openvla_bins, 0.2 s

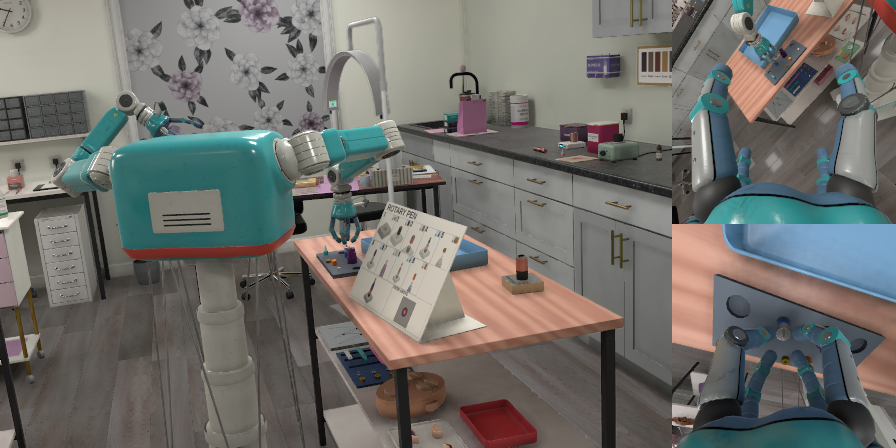R 32 49 2400, 8 97 22, -22 24 -95, 29, tips 0 -21 123, 21 0 123, 0 21 123, -21 0 123. L -480 -255 2323, 81 58 5, 0 8 -100, 126, tips 0 73 123, 73 0 123, 0 -73 123, -73 0 123. Base. Camera 658, -9 -97 -22

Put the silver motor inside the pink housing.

129 134 130 128 128 128 59 128 128 128 128 128 128 128 128 128 128 128 128 128 128 128 128 128 128 255 128 128 128 128 128 128 128 128 128 128 128 128 128 128 128
